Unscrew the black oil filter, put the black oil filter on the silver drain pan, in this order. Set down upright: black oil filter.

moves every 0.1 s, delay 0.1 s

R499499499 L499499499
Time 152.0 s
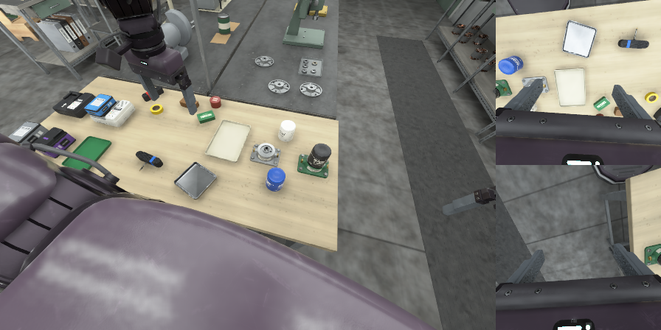C558 R626599274500600500410500544110e614506203 L453575342500600500410500544110e400500288 E526558

B500503503
B499510512
B498519523
B496529534
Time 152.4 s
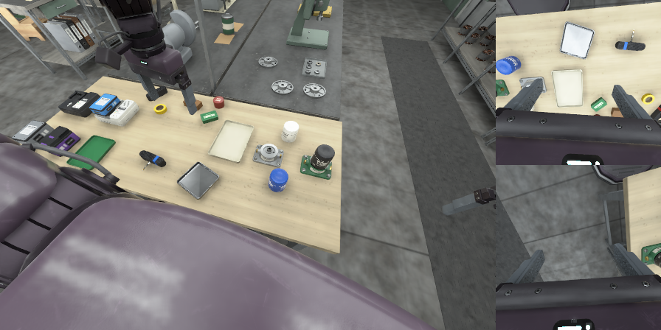C558 R625600275499600500410499544110e613506203 L452575342499600500410499544110e400500289 E526558

L494502501 B495538544
B494546553
B493552560
B492556566
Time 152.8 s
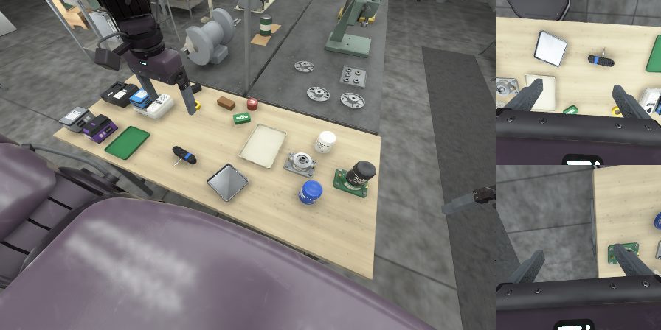C558 R625599275500600500410500544110e615506200 L452576342500600500410500544110e404501289 E526558

B491559570
B490560571
R499499498 B490560571
B491559570
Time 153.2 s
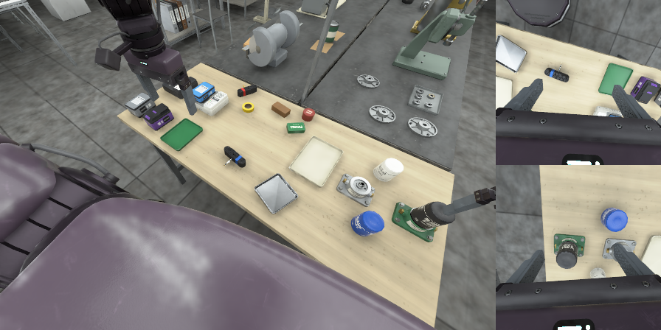C558 R625599274500600500410500544110e616506198 L453576342500600500410500544110e405500289 E526558

B492557567
B492552561
B493545554
B495538545
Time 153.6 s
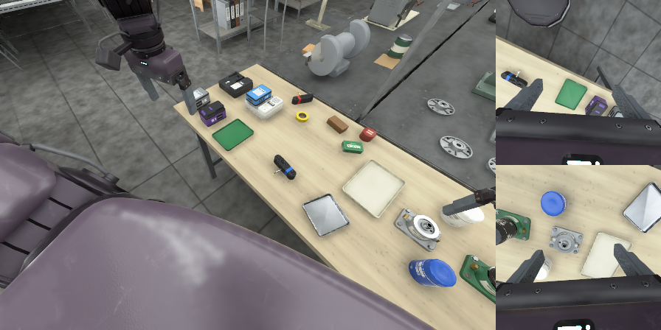C559 R626599274500600499410500544110e616506199 L453576342500600500410500544110e405500288 E526558

B497530535
B498521525
B499511514
hold
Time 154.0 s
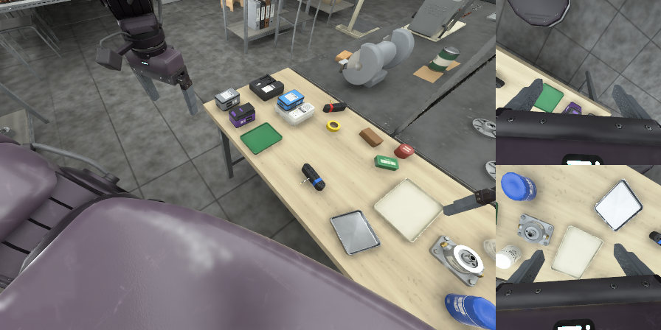C558 R626599274500600500410500544110e616506202 L453576342500600500410500544110e403500288 E526558

hold
hold
hold
hold
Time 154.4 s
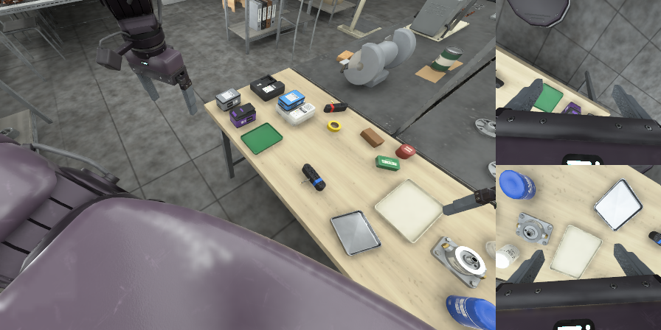C558 R625599274500600500410500544110e613506204 L453575342500600500410500544110e400500289 E526558

hold
hold
hold
hold
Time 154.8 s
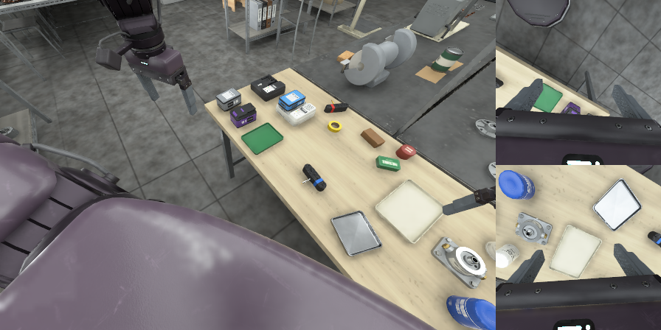C558 R626599274500600500410500544110e614506203 L453576342500600500410500544110e401500288 E526558

R500501499 L500501499
R499507499e500507502 L499507499e502507502
R499515499e500516502 L499516499e501516501
R499522499e501521502 L499522499e501521502
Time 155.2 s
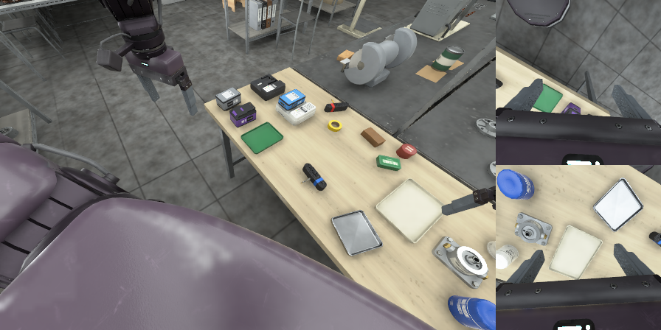C558 R626599274500600500410500544110e614505204 L453576342500600500410500544110e400499289 E526558

R500525499e502522503 L499525499e500522503
R500522499e501520503 L499522499e501520502
R499518499e500519502 L500518499e502518501
R499516499e499518502 L500517498e502518501
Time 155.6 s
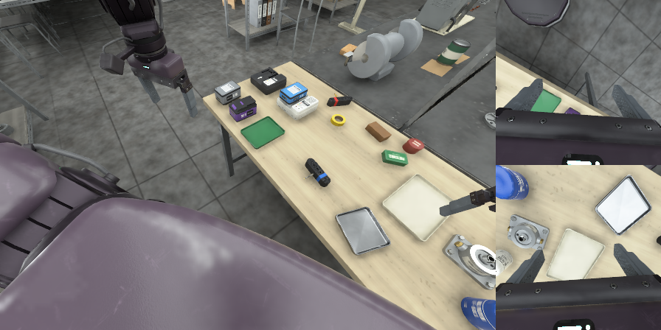C558 R626601274500600500410500544110e614506204 L453577342500600500410500544110e400500289 E526558

R499512499e498517501 L499513498e503516499
R500505499 L499505499e503508499
R500500499
hold
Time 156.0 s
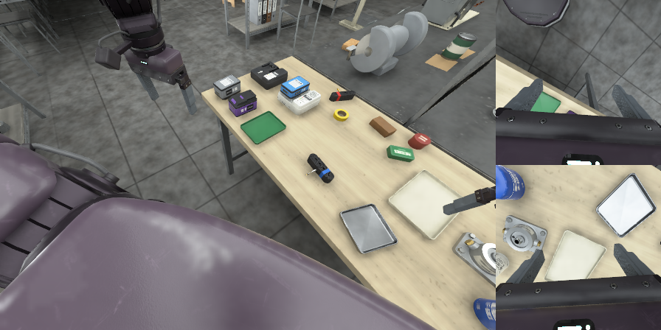C558 R626599274500600500410500544110e614506203 L453575342500600500410500544110e400500288 E526558

hold
hold
E498499
E484496
E458491
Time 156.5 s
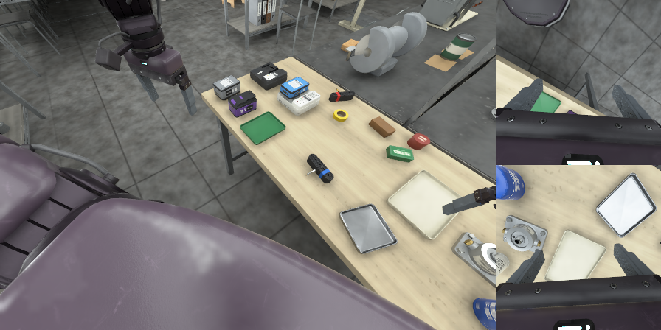C558 R625599275500600500410500543110e614506204 L452576342500600500410500543110e400500288 E526558

E426485
E396478
E372473
E356469
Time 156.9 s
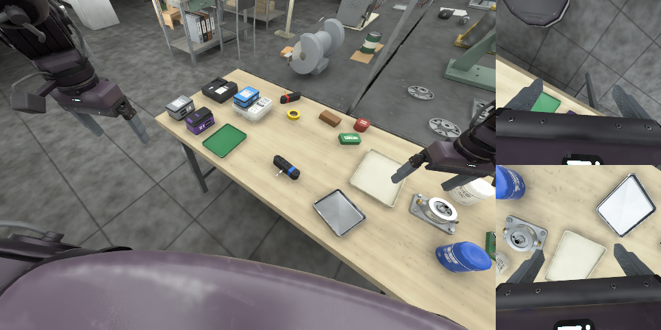C554 R605600313500600500401500511110e617507242 L419577319500600500401500511110e388501251 E506554

E348467
E350468
E362471
E384475
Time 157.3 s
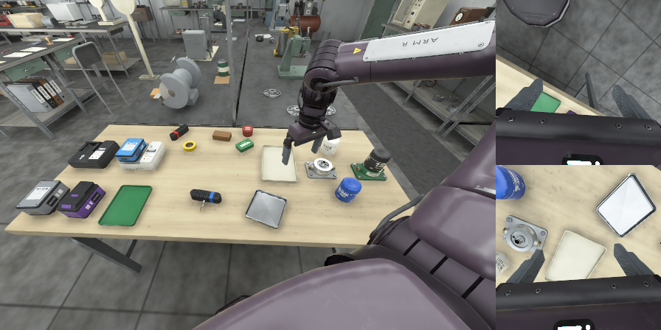C546 R533603358500600500415500448110e586510310 L383579249500600500415500448110e400504176 E469546

E413481
E446488
hold
hold
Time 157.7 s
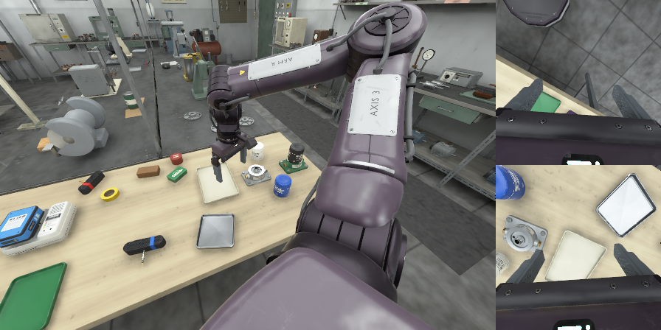C541 R484605361500600500439500420110e551512335 L384581204500600500439500420110e426506142 E447541

hold
hold
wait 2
R513500509500511500500
R526500520500522500500
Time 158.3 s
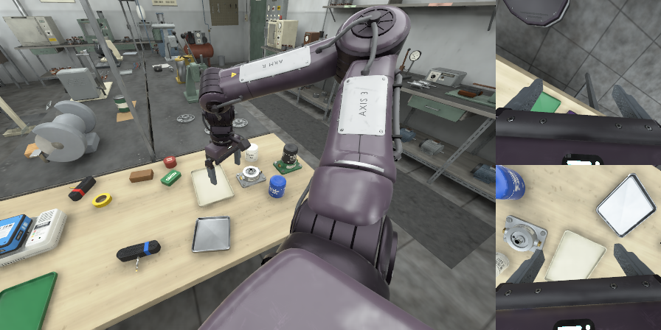C541 R482605360500600500441500419110e549512336 L385581202500600500441500419110e428506141 E446541

R536500529500525500500e518505496
R543500535500526500500e517501493
R545499536500526500500e515501494
R545500536501526500500e509497494
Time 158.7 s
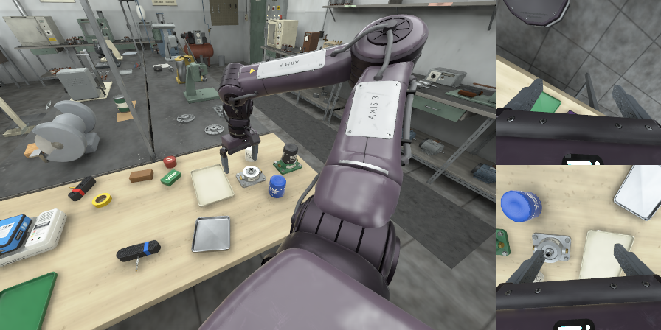C541 R496605372500600499416500446110e558514334 L385581202500600500441500419110e428506141 E446541

R545500536501526499500e506499496
R545499536500525499500e504505501
R545500536500525500500e503508504
R545501536501526500500e500508506
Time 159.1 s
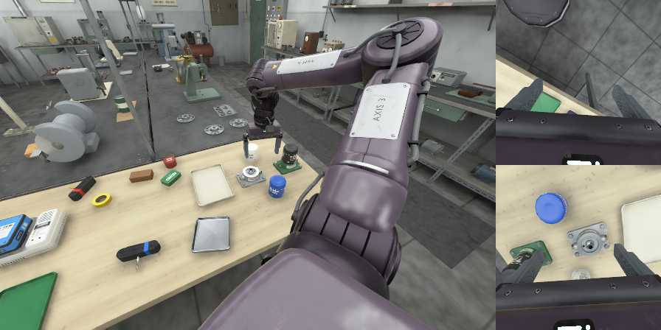C541 R516605389500600499402500483110e562515333 L384581202500600500441500419110e428506141 E446541

R545502536501526499500
R544503535501525499500
R541507533500525500500
R537511530500525500500
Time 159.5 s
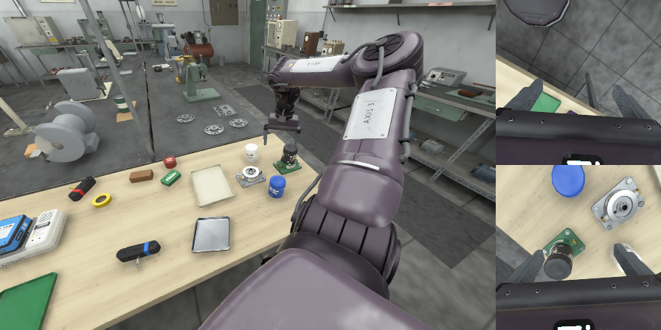C541 R536606405500600500403500522110e561520336 L384581202500600500441500419110e428506141 E446541

R528512523501526499500
R519509515501524499500
R510504506501514500500
hold
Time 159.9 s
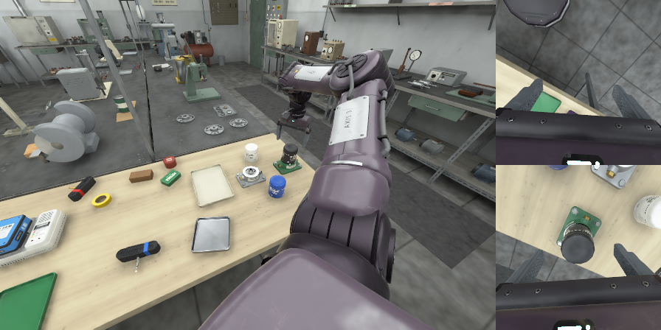C541 R549612416500600499418500558110e555527342 L384581202500600500441500419110e428506140 E446541

hold
hold
R500499499500500500500
hold
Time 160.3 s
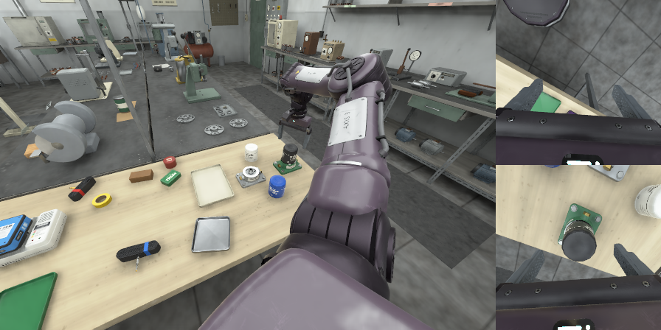C541 R549612417500600500421500561110e556528342 L384581202500600500441500419110e428506141 E446541

R500507500500501500480
R501521501500502500500
R502532502500502500500
R501538501500503500500
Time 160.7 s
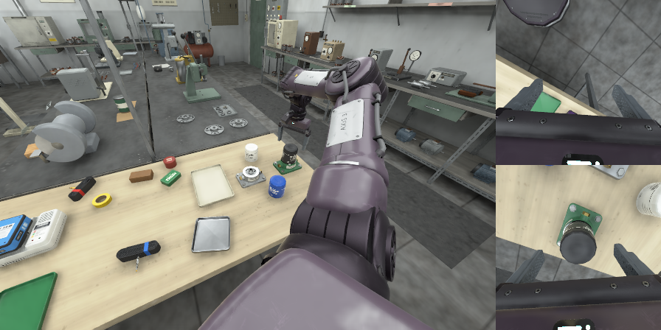C541 R549616418500600500422500562110e555530343 L384581202500600500441500419110e428506141 E446541

R501536499501503500500
R501527498501503500500
R500515498501502500460
R500505498501501500460
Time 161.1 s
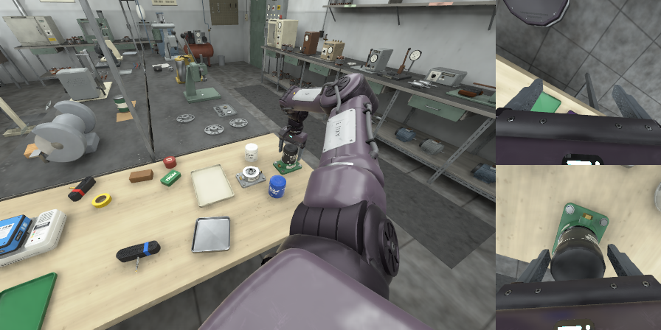C541 R550632418500600499424500566090e555537345 L384581202500600500441500419110e428506140 E446541

R499500499500500500460
R499499499500500500490
R500499499500500500490
R500499499500500500490
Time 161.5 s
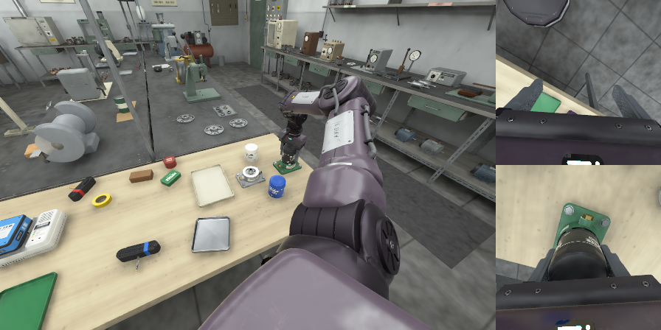C541 R550634418500600500425500566068e555538346 L384581202500600500441500419110e428506141 E446541

hold
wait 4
R499499499500475500500
R499499499500450500500
R499499499500439500500
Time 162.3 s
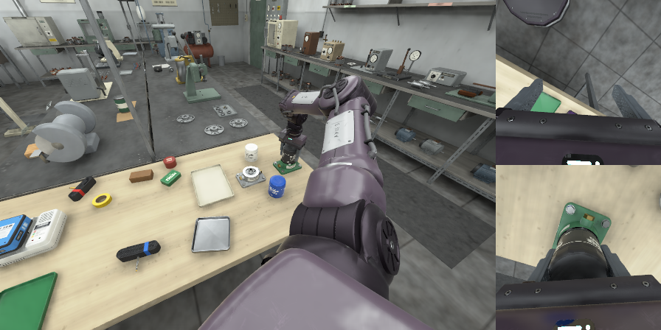C541 R550634418500600500417500556068e555538346 L384581202500600500441500419110e428506141 E446541

R500499500499438500500
R500498499499437499500
R499498499500437500500
R500498498500437500500
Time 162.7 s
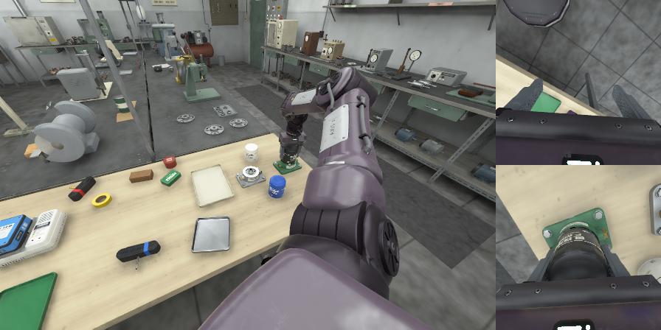C541 R550634418500600500404500472068e552533345 L384581202500600500441500419110e428506141 E446541

R500498499501437501500
R500498498500437500500
R501498498500438500500
R501498498500438500500
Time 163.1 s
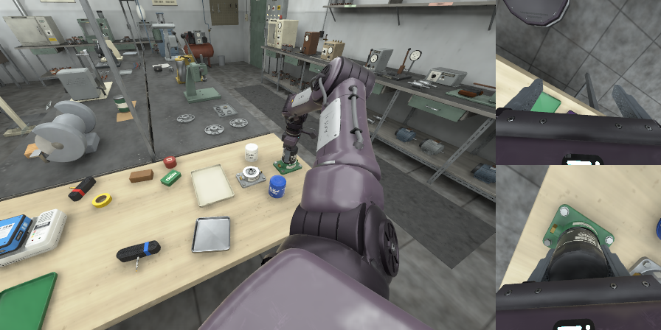C541 R550634418500600500463500407068e548529345 L384581202500600500441500419110e428506141 E446541

R502498499500438500500
R500498499500439500500
R501498500500438500500
R500498500499438500500e482500503
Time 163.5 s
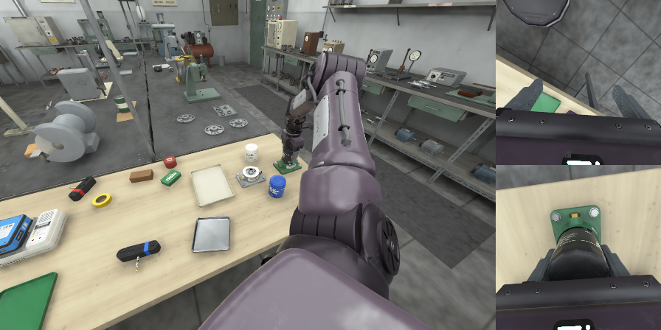C541 R550634418501600501550500413068e543526345 L385581202500600500441500419110e428506141 E446541

R500498500499438501500
R500498500499438500500
R500498499499438500500
R500498499499440500500
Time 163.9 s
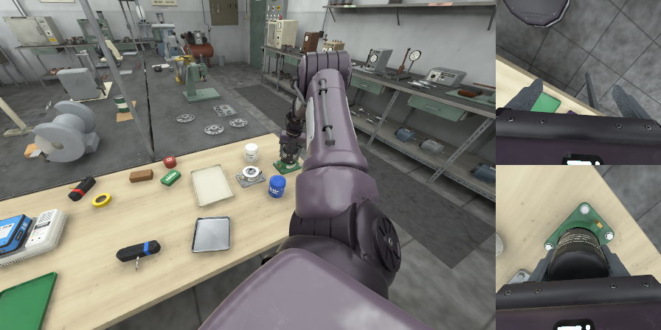C541 R550634418500600501599500486068e537525346 L384581202500600500441500419110e428506141 E446541

R500499500500441500500
R500499499500442500500
R500499499500442499500e492507503
R499499499500442499500e496504502
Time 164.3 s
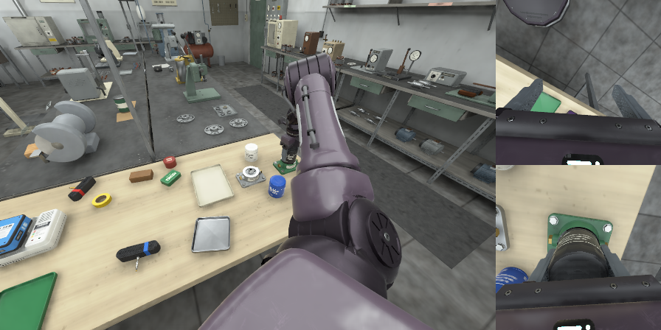C541 R550634418500600500571500570068e532528347 L384581202500600500441500419110e428506141 E446541

R499499499500442499500e499501501
R499499499500442499500e499501501
R499499499500444500500e498503501
R499499499500454500500e499501500
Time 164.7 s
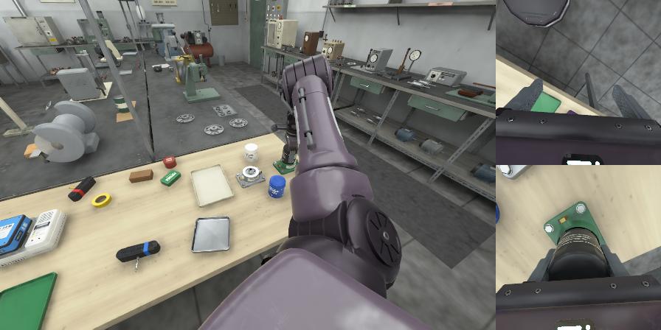C541 R550634418500600500490500599068e531529347 L384581202500600500441500419110e428506141 E446541

R499499499500466500500
R499499499500481500500
hold
hold
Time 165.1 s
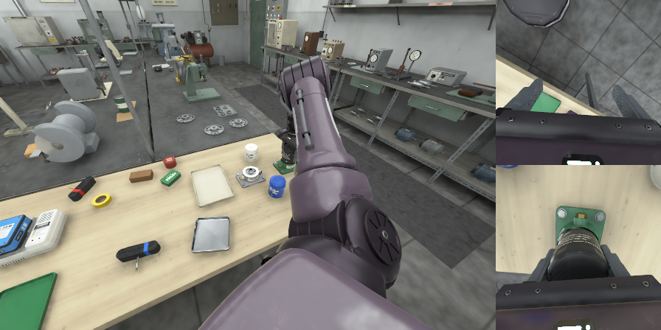C541 R550634418500600500441500580068e530529348 L384581202500600500441500419110e428506141 E446541

R499499499500501500514
R499499499500501500513
hold
hold
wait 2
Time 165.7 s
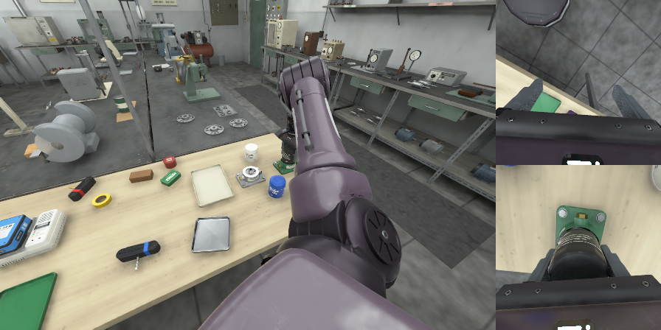C541 R550634418500600500440500580074e530529348 L384581202500600500441500419110e428506141 E446541

R501499498500504499500
R501499498500525500500
R501499499501547500500
R501498499501557500500
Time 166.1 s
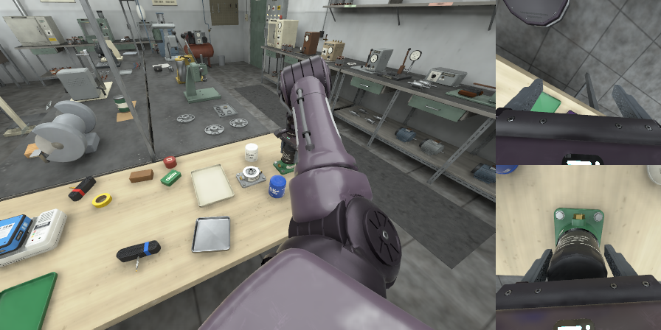C541 R550634418500600500454500589081e531529347 L385581202500600500441500419110e428506141 E446541

R500498498500558500500
R500499498500558500500
R500499498500558500500
R500499499500557500500
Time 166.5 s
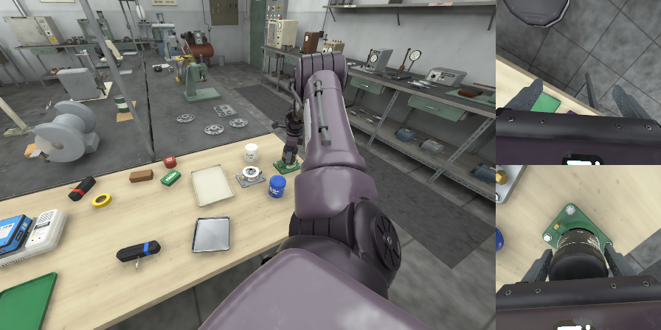C541 R550634418500600500540500591081e537525346 L384581202500600500441500419110e428506141 E446541

R500499499500557500500
R501499499500558499500
R501498499501558499500
R500498499501557500500
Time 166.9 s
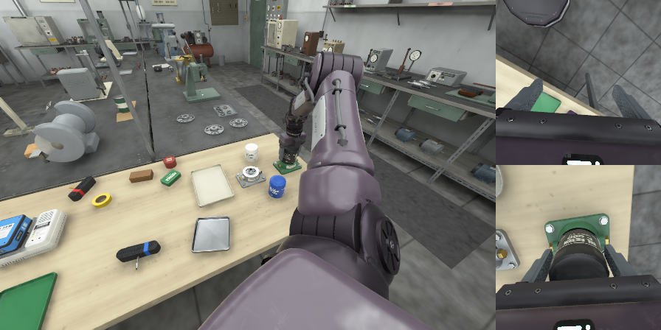C541 R550634418500600500597500526081e543526345 L384581202500600500441500419110e428506141 E446541

R500499498500557500500
R501499499500558500500
R500499499500558500500
R500499498500558500500
